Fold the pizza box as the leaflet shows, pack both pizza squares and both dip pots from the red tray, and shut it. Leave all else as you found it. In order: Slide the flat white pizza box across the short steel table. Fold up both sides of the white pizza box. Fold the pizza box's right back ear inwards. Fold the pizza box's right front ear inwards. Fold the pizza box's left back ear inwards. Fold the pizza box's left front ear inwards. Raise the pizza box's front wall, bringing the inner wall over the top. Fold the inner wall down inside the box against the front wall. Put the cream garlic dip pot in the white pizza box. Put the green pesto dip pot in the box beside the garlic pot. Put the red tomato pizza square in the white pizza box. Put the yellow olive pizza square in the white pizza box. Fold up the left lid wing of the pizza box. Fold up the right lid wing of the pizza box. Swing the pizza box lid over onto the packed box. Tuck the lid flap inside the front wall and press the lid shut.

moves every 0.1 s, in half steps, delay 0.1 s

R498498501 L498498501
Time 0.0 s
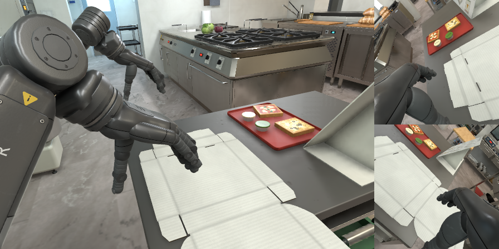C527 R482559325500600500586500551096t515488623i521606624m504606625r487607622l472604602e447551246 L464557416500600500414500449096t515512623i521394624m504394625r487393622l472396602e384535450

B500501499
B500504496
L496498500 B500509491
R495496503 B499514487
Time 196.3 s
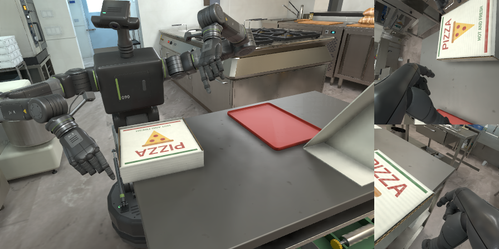C527 R437599382534593514551494414050t515502624i515592626m506544574r490540566l478539559e335566427 L520560441535593492549490587072t515512623i516394623m506456574r490460566l479461560e560541522

R507502530511538492500
R522506536511532494500
R536508538509524495500
R543506529505510497500
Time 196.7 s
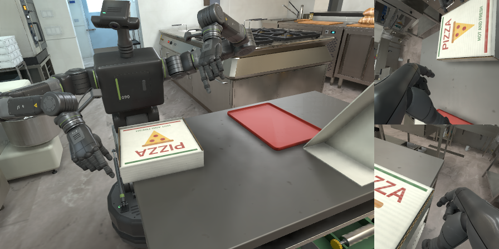C527 R439599387541590512532498405050t515502624i515592626m506544574r490540566l478539559e335566427 L520560441535593492549490587072t515512623i516394623m506456574r490460566l479461560e560541522

R542502516502500499500
R539498509501494502500e534494482
R540498506500492500500t501499500e536492483
R540498506500492500500
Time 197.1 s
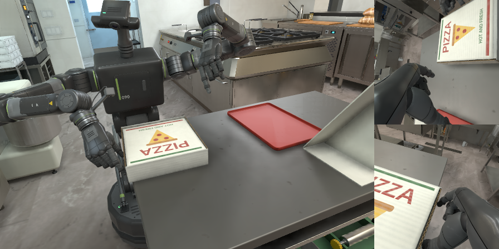C527 R447600391542590512529500404050t514502624i515592626m506544574r490540566l478539559e341567424 L520560440535593492549489587072t515512623i516394623m506456574r490460566l479461560e560541522

R537498505500492500500
R523498506
R508494502
R477480494
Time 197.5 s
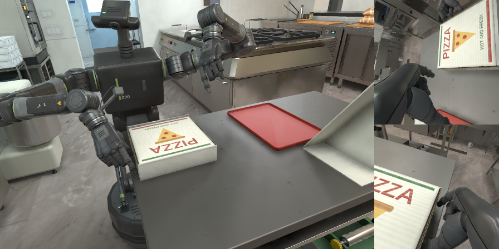C527 R453600392541590515533500406051t515502624i515592626m506544574r490540566l478539559e347566421 L520560441535593492549490587072t515512623i516394623m506456574r490460566l479461560e560541522

R451460485
R434440478
R434426478
R437416479
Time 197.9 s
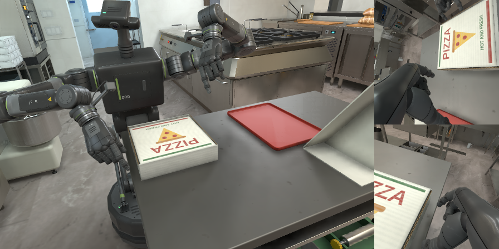C527 R447595389541590514533500406051t515502624i515592626m506544574r490540566l478539559e342564424 L520560441535593492549490587072t515512623i516394623m506456574r490460566l479461560e560541522

R442416481e472466520
R449422484
R457434487
R474458494
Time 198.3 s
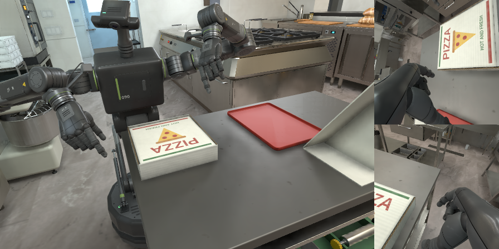C527 R436580385541590514533500406051t515502624i515592626m506544574r490540566l478539559e335558428 L520560441535593492549490587072t515512623i516394623m506456574r490460566l479461560e560541522

hold
R498496501
L499498503
hold
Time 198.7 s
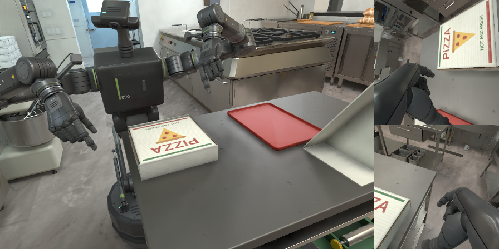C527 R432575384541590515533500406051t515502624i515592626m506544574r490540566l478539559e334557428 L520560440535593492549490587072t515512623i516394623m506456574r490460566l479461560e560541522

hold
hold
L498496501
hold
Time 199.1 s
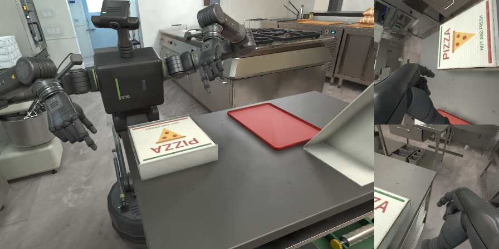C527 R432575384541590515533500406051t515502624i515592626m506544574r490540566l478539559e334557428 L520560441535593492549490587072t515512623i516394623m506456574r490460566l479461560e560541522

hold
hold
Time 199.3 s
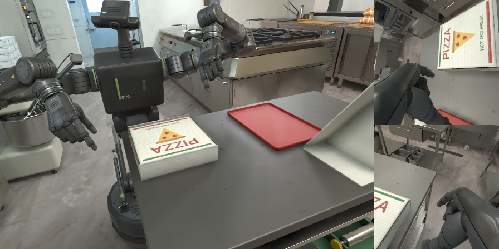C527 R432575384541590515533500406051t515502624i515592626m506544574r490540566l478539559e334557428 L520560441535593492549490587072t515512623i516394623m506456574r490460566l479461560e559541522

hold
hold
hold
hold
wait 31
done
